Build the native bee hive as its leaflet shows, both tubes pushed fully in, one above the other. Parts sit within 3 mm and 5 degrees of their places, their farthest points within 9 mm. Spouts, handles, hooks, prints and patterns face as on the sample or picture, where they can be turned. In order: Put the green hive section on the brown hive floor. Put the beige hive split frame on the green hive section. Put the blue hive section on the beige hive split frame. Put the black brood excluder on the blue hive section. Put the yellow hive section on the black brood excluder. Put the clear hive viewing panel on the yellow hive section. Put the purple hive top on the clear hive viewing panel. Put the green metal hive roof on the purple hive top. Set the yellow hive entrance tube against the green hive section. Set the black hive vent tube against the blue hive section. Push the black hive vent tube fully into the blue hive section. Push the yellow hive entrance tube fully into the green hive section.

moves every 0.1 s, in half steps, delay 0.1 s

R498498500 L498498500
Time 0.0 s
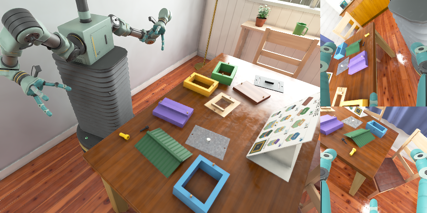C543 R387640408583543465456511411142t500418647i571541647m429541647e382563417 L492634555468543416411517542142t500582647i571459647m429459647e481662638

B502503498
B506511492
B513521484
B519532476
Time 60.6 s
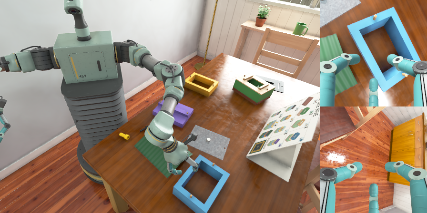C543 R355633348511564424422458453050t500467646i528517646m472517646e283610412 L530673350549587498570459441058t500537647i532482647m468482647e516613420

L501514506
L504532510
L508556515
L511572517500500498500
L511574517
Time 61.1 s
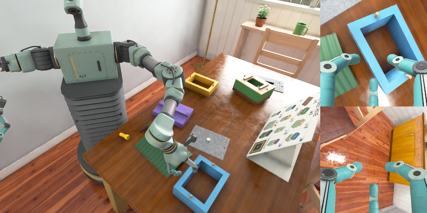C543 R355633348511564424422459453050t500467646i528517646m472517646e283610412 L531679351549587499570459441058t500537647i532482647m468482647e517617420

L508566513
L508550511
L506538509
hold
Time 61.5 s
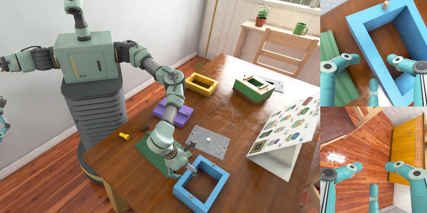C543 R355633348511564424422459453050t500467646i528517646m472517646e283610412 L532690353550587499569459441058t500537647i532482647m468482647e518623421

L501510504
hold
hold
hold
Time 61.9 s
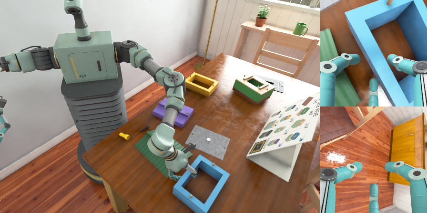C543 R355633348511564424422458453050t500467646i528517646m472517646e283610412 L532692353550587498569459441058t500537647i532482647m468482647e518624421

hold
Lt500492500i493504500m508504500
Lt500488500i490506500m511506500
Lt500488500i490506500m511506500
Lt500488500i489506500m511507500
Lt500498499i497501500m502502499
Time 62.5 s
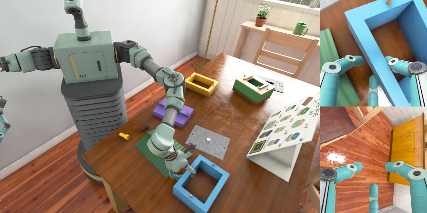C543 R355633348511564424422458453050t500467646i528517646m472517646e283610412 L532692353550587498569459441037t500527648i522488647m478485648e518624421

Lt500492496i492504496m510508495
Lt500485492i485509490m518514488
L503498504500500500500t500479490i480512487m523517485
Li485510490m517515488
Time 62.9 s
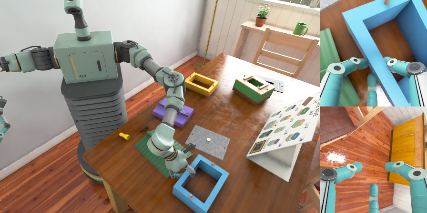C543 R355633348511564424422458453050t500467646i528517646m472517646e283610412 L532692353550587499570459441024t500526646i513490642m488487643e518624421

Lt500477490i490511494m508513495
Li494512495m501511498
Li494513495
Lt500479490i494514494m500512498
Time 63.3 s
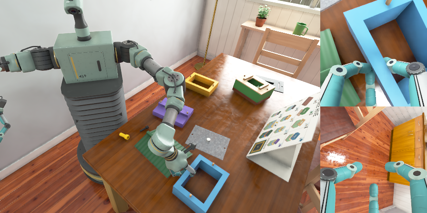C543 R355633348511564424422458453050t500467646i528517646m472517646e283610412 L532692353549587499570460441017t500525646i508491641m496489640e518624421

hold
Lt500478490i495515494m499513498
hold
L498496502i495516494m497513499
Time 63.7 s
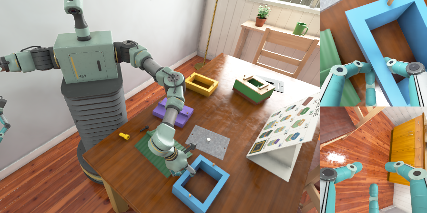C543 R355633348511564424422458453050t500467646i528517646m472517646e283610412 L532692353549587499570460441017t500526646i509491641m496490640e518624421

L500486502
L500472502t500477489i496516494m495513500
L500446502
L500420502
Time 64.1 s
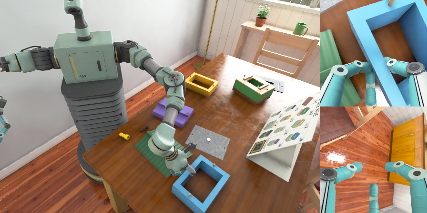C543 R355633348511565424422458453050t500467646i528517646m472517646e283610412 L532689353549587499570460441016t500526647i508492641m495490641e518622421

L498388502i497516494m494513499
L498368502
L498358502t500476488i498517494m493513500
L498364502
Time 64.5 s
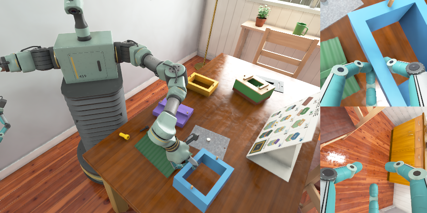C543 R355633348511564424422458453050t500467646i528517646m472517646e283610412 L532671353549587499570460441016t500526647i508492641m495490641e519611423

L498384502m492513500
L500408502
L500442502
L500468502
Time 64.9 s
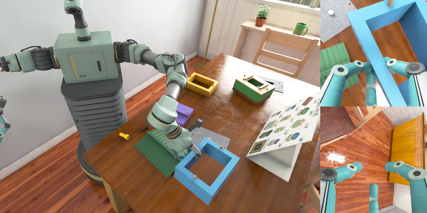C543 R355633348511564424422458453050t500467646i528517646m472517646e283610412 L532656353549587499570460441016t500526647i508492641m495490641e517601423

hold
hold
hold
hold
B497505501
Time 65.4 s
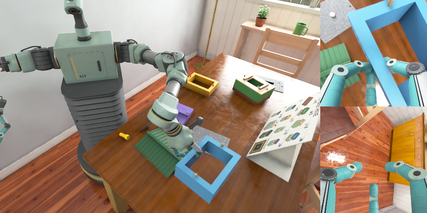C543 R355633348511564424422458453050t500467646i528517646m472517646e283610412 L532655353549587499570460441016t500526647i508492641m495490641e517601423

Lt501475487i499516495 B492513504
B486523506
L508494511496500499500 B481532509
B476540511
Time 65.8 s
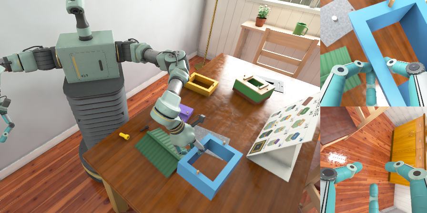C543 R361634352512565425422459452050t500467646i528517646m472517646e291609417 L538655359550587500570460441016t500526647i508492641m495490641e525600432

B471547513
B467552515
B465556516
B464559517
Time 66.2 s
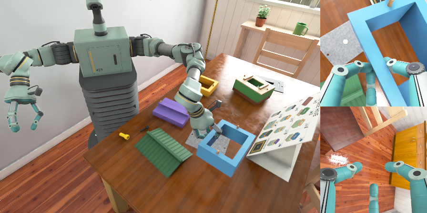C543 R384633367515564425425458449050t500467646i528517646m472517646e311609430 L561655382550587501573459444016t500526646i508492641m495490641e545600455

L500496502 B463560517
B463560517
B465557516
B467554515
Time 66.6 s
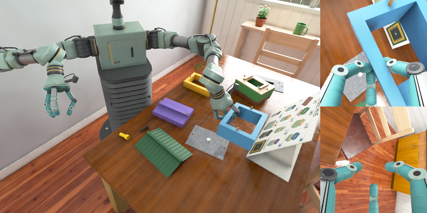C543 R414633390519564426427458445050t500467646i528517646m472517646e334610446 L589655414549587504576459448016t500526646i508492642m494490641e567601482

B470548513
B474542511
B479534510
B485526508
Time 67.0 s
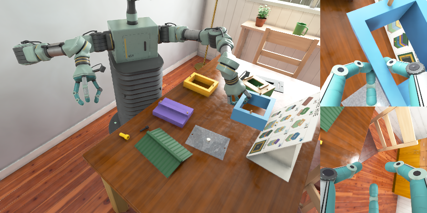C543 R431633405521564426429458443050t500467646i528517646m472517646e351610459 L605655434549587505577459451016t500526646i508492642m494490641e581601503

B491516505
B496507502
B497506501
B495513503
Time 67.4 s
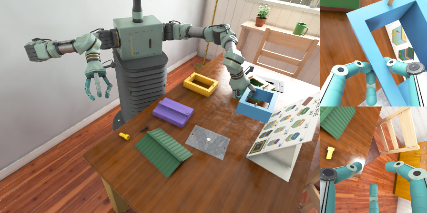C543 R437633409522564427430458442050t500467646i528517646m472517646e355610462 L611655441549587506578460452016t500526646i508492642m494490641e585601508

B490524506
B486534509
B482544511
B480552513
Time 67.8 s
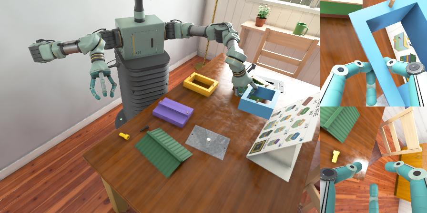C543 R447633416524565427431459441050t500467646i528517646m472517646e368609469 L621655451549587507578459453016t500526646i508492642m494490642e597601522

B477557515
B475561516
B474563516
B473565516
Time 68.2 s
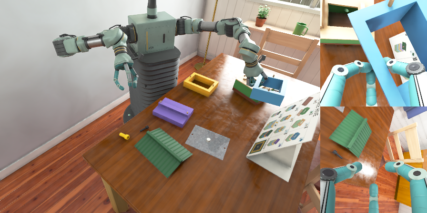C543 R472633434527565428434459438050t500467646i528517646m472517646e391610484 L644655476549587509580459457016t500526646i508492642m494490642e617601546

B473565517
B474563517
B476559516
B478554514
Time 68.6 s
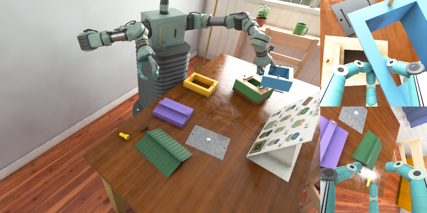C543 R499633455530564430437458435050t500467646i528517646m472517646e414610500 L668655506548587511583459461016t500526646i508492642m494490642e638601573

B481547512
B485538510
B488529508
B492519505
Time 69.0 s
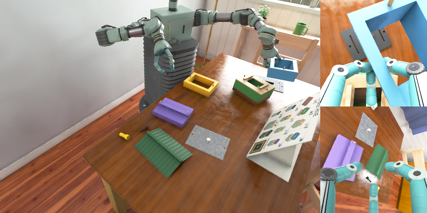C543 R518633472532564431439458433050t500467646i528517646m472517646e429610511 L686655528547587513584460464016t500526646i508492642m494490642e650601591

B496509502
hold
hold
hold
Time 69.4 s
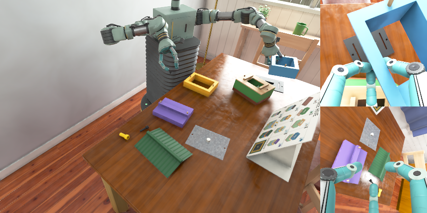C543 R519633473533565431439458432050t500467646i528517646m472517646e431610513 L687655530548587513584459464016t500525646i508492642m494490642e651601593

hold
L501494508
hold
hold
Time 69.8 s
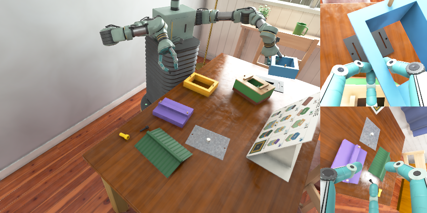C543 R519633473533564431439458432050t500467646i528517646m472517646e431610513 L687655530548587513584459464016t500526646i508492642m494490642e652601593

hold
L496496501500508498500
L494496499500518498500
L491496497500530498500
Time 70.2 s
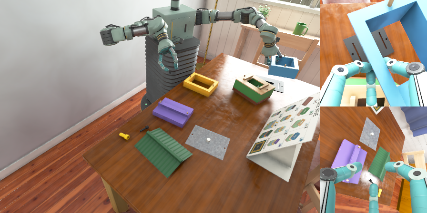C543 R519633473533564431439458432050t500467646i528517646m472517646e431610513 L687655530548587513583459462016t500526646i508492642m494490642e652601594

L489496496500540498500
L489498494500546498500
L489498494500550498500
L489498494500552498500
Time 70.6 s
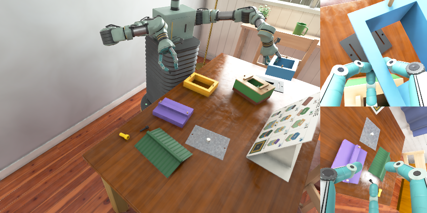C543 R519633473533564431439458432050t500467646i528517646m472517646e431610513 L685655529550587503574460445016t500526646i508492642m494490642e655601599

L491498493502552498500
L491498493500552498500
L489500494500552498500
L489500496500552498500
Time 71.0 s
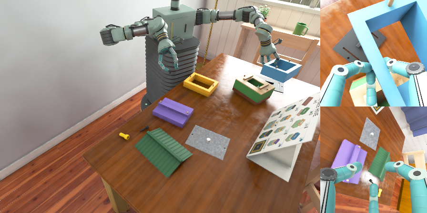C543 R519633473533564431439458432050t500467646i528517646m472517646e431610513 L684656527549587489555460426016t500525646i508492642m494490642e658602605

L489500494500552498500
L491498493500552498500
L491498493500552498500
L491498493500552498500
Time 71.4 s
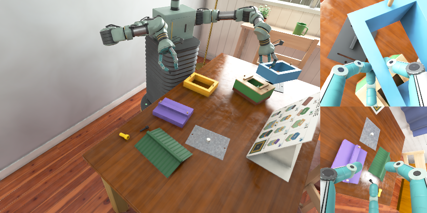C543 R519633473533564431439458432050t500467646i528517646m472517646e431610513 L682657525544587477531461413016t500525646i508492642m494490642e661604610

L491498493500550498500
L491498493500550498500
L491498493498552498500
L493500493498552498500
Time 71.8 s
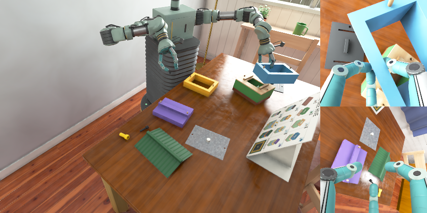C543 R519633473533564431439458432050t500467646i528517646m472517646e431610513 L681657523537587467506462408016t500525646i508492642m494490642e663606615

L493498493498552498500
L493498493498552498500
L493498493498552498500
L491500493498552498500
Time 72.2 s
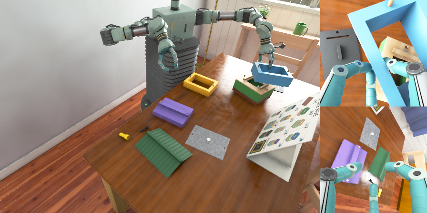C543 R519633473533564431439458432050t500467646i528517646m472517646e431610513 L680658522526587458479463410016t500525646i508492642m494490642e664608618

L491500493498550498500
L493500493498550498500
L493500493498552498500
L493502493498552500500
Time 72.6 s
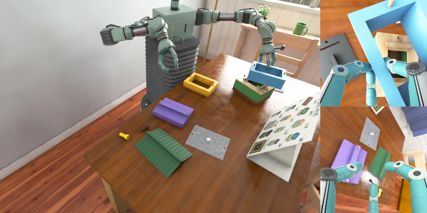C543 R519633473533564431439458432050t500467646i528517646m472517646e431610513 L678659520515587452454463419016t500525646i508492642m494490642e665610619

L493502493498552500500
L492502491498550500500
L491502491496548501500
L491506493496540501500
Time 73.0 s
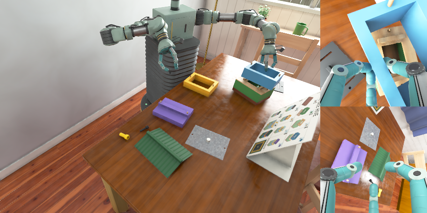C543 R519633473533564431439458432050t500467646i528517646m472517646e431610513 L677660518501587450433464435016t500525646i508492642m494490642e664612617

L493508495498530500500
L493506497498518500500
hold
hold
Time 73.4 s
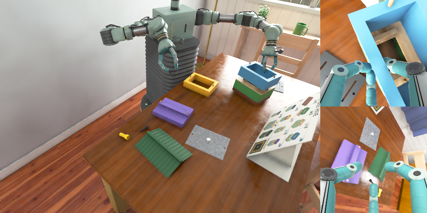C543 R519633473533564431439458432050t500467646i528517646m472517646e431610513 L676662517493587450423464447016t500525646i508492642m494490642e664614615

hold
L498494502498500502500
hold
hold
hold
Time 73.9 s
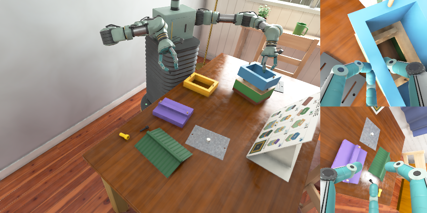C543 R519633473533564431439458432050t500467646i528517646m472517646e431610513 L676662517493586450423463448016t500525646i508492642m494490642e664614615

hold
hold
L496494503
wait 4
L497498505500500500500
L497502505500500498500
L496506503499498496500
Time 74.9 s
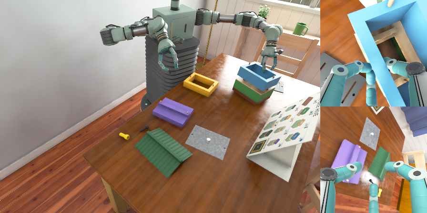C543 R519633473533564431439458432050t500467646i528517646m472517646e431610513 L676663517494587451423465447016t500525646i508492642m494490642e664614615

L496506503499498494500
L496508503
L496510503
L499510504
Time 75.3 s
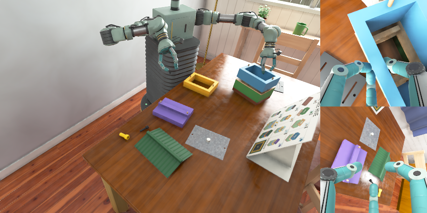C543 R519633473533564431439458432050t500467646i528517646m472517646e431610513 L675665517497587451422467447016t500525646i508492642m494490642e664614616

L499510504
L499510504
L496512503
L496512503
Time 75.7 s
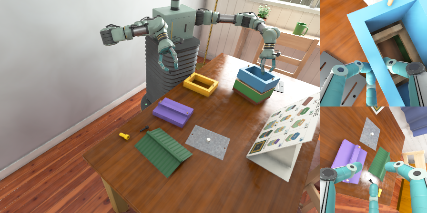C543 R519633473533564431439458432050t500467646i528517646m472517646e431610513 L676667517497587451422467447016t500525646i508492642m494490642e664616616

L496508503
L496504503
hold
hold
L498506502500500500500t500487495i498506498m498505501
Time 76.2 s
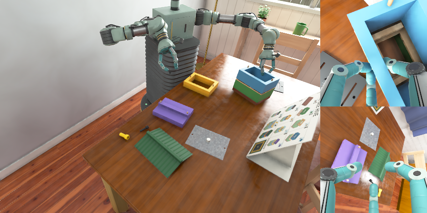C543 R519633473533564431439458432050t500467646i528517646m472517646e431610513 L676668517497587450422467447016t500525646i509492642m494490642e664616616

L498504502t500499500i500500501m501500500
Lt500502500i501499500m499499500
L501504504t500503500i503499500m497499500
L503500506t500503500i504498500m495498501
L503496506t500508500i512494502m486494503
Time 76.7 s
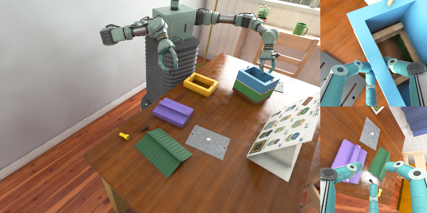C543 R519633473533564431439458432050t500467646i528517646m472517646e431610513 L675669517497587450422467447021t500528646i510491642m493489642e664617616

L499488504t500511500i517492504m480493504
L495478505i517493503m481494503
L493466505t500503500i512495502m487496502
L495452509t500499500i507497501m493498501
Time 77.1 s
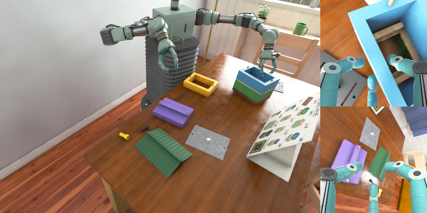C543 R519633473533564431439458432050t500467646i528517646m472517646e431610513 L675667517497587450422467447052t500539647i527484645m474483645e664615617

L496430515m496499501
L502412522502496498500i502499501
L522404533505488491500
L543412544509478482500m499500500
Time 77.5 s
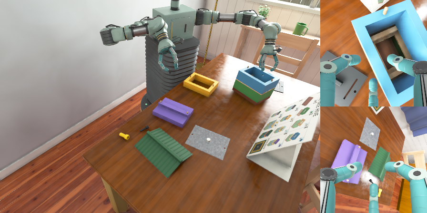C543 R519633473533564431439458432050t500467646i528517646m472517646e431610513 L675656519498587450423467446058t500537647i531481646m469481647e664609619

L563426553511474478500
L573442553510472476500
L568458548509476478500
L555470538505482483500
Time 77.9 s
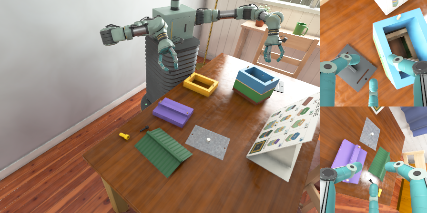C543 R519633473533564431439458432050t500467646i528517646m472517646e431610513 L685645527514589456428479434058t500537647i532481647m468481647e664602622

L534480523502488489500
hold
L505494505
hold
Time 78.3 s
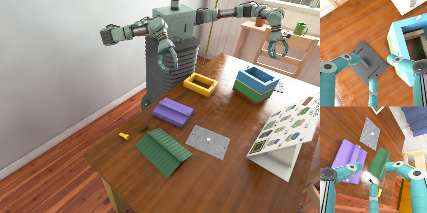C543 R519633473533564431439458432050t500467646i528517646m472517646e431610513 L692643531522588459431484429058t500537647i532481647m468481647e664600624

hold
L498498502
R498506502e504510497 L498506502e497506492
R498522502e504526497 L498522502e497522492
R498542502e504546497 L498542502e499542492
R498558502e502558498 L498558502e501558492
